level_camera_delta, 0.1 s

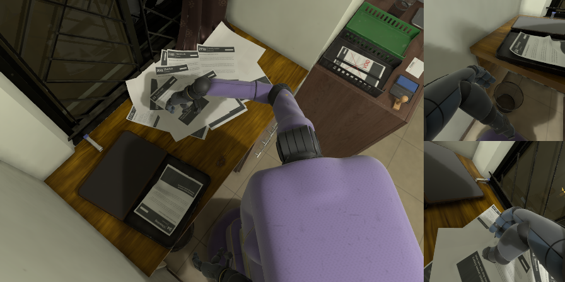R -86 1016 580, -1 100 -1, -99 -1 12, 32, tips 16 16 106, 26 64 106, 7 64 106. L 55 1103 8, 8 81 59, 94 -25 23, 83, tips 17 11 104, 26 -92 107, 7 -92 107. Camera 1124, 5 92 40, 100 -6 0

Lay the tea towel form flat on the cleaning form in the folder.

R512507552500519500499t500500500i500500500m500500500 L500500500
